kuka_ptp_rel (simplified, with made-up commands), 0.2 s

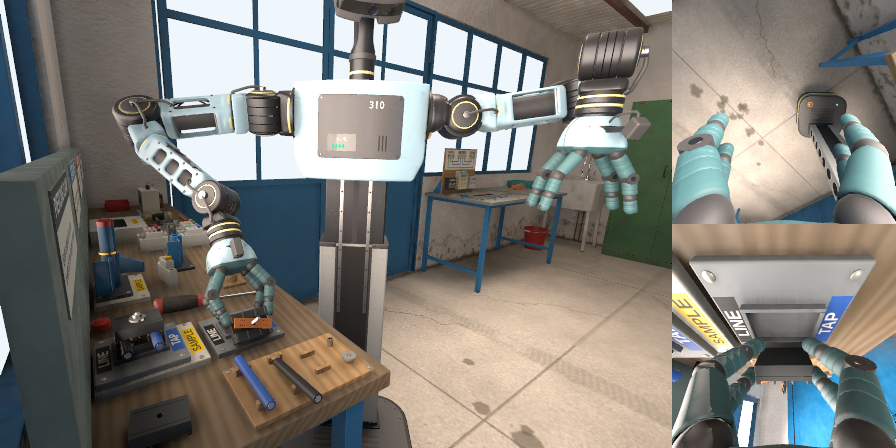R joints 77 75 -116 129 34 -33 -48, 407 -188 44, 45 37 -81, -63 78 0, 37, tips 19 -27 131, 19 27 131, -19 35 132, -19 -36 132. L joints 2 98 7 123 102 -93 124, 364 360 253, 0 0 -100, 0 -100 0, 112, tips 19 66 131, 19 -66 131, -19 -66 131, -19 66 131. Torso joints 779. Base. Camera 922 -12 327, -97 -4 -22, -5 100 3

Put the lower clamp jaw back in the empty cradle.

R: PTP_REL {A1 3.63, A2 -2.99, A3 -0.16, A4 -0.84, A5 10.25, A6 -6.95, A7 -4.88}
R: GRIP(37.8)
L: PTP_REL {A1 -0.43, A2 0.32, A3 0.25, A4 -0.11, A5 0.17, A6 0.28, A7 -0.07}
